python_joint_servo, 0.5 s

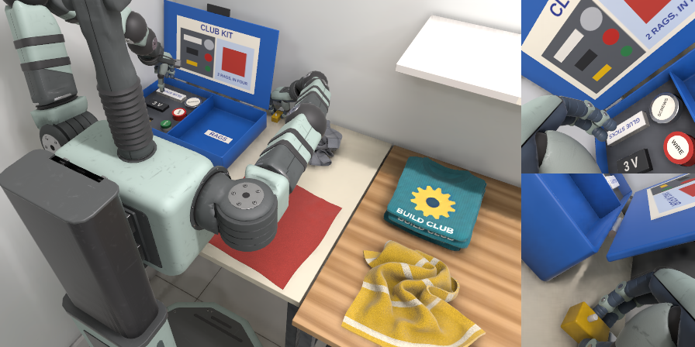R joints 91 -2 44 30 -4 -51 -84, 654 37 19, 11 16 -98, 10 98 17, 18, tips 13 23 104, 20 53 105, 6 55 105, -8 34 53. L joints 169 22 13 130 40 -2 6, 448 289 173, -2 7 -100, -93 -37 0, 56, tips 13 -5 104, 20 -73 105, 5 -74 105, -8 -34 55. Torso joints 639. Base. Camera -334 -482 853, 61 36 -70, 50 -87 -1
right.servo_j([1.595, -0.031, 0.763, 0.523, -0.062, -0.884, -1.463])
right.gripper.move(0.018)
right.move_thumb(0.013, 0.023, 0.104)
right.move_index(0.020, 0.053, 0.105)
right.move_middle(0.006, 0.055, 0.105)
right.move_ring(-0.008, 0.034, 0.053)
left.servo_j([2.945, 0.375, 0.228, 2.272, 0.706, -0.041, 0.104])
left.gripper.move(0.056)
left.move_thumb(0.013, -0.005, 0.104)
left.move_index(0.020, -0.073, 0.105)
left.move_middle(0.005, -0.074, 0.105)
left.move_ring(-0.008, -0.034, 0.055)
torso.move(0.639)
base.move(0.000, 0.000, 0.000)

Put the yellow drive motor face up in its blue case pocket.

right.servo_j([1.656, 0.016, 0.759, 0.619, -0.066, -0.864, -1.453])
right.gripper.move(0.004)
right.move_thumb(0.014, 0.033, 0.102)
right.move_index(0.019, 0.048, 0.104)
right.move_middle(0.005, 0.050, 0.103)
right.move_ring(-0.008, 0.034, 0.050)
left.servo_j([2.946, 0.375, 0.228, 2.273, 0.706, -0.041, 0.104])
